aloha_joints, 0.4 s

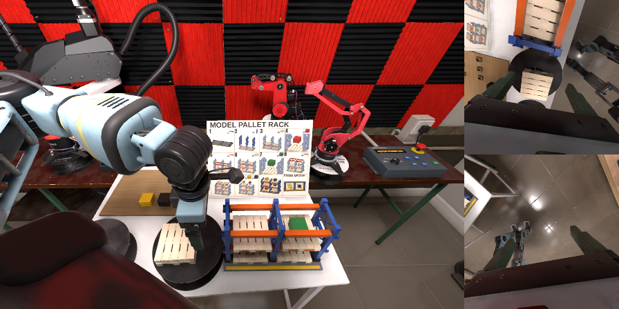R joints 111 87 -66 127 -77 107 -138, 338 -409 313, 0 -1 -100, 0 -100 1, 110. L joints 128 54 -106 137 91 -81 21, 347 207 206, 3 0 -100, -88 -48 -3, 102. Torso joints 432. Base. Head 27 40. Camera 176 39 601, 68 35 -64, 45 -89 0
[2.234, 0.937, -1.848, 2.398, 1.586, -1.413, 0.369, 0.92, 1.935, 1.518, -1.151, 2.222, -1.348, 1.866, -2.406, 1.00, 0.432, 0.000, 0.000, 0.000, 0.470, 0.699]

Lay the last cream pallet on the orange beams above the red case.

[2.144, 1.163, -1.985, 2.462, 1.391, -1.361, 0.249, 1.00, 1.935, 1.517, -1.151, 2.221, -1.349, 1.866, -2.407, 1.00, 0.432, 0.000, 0.000, 0.001, 0.470, 0.699]
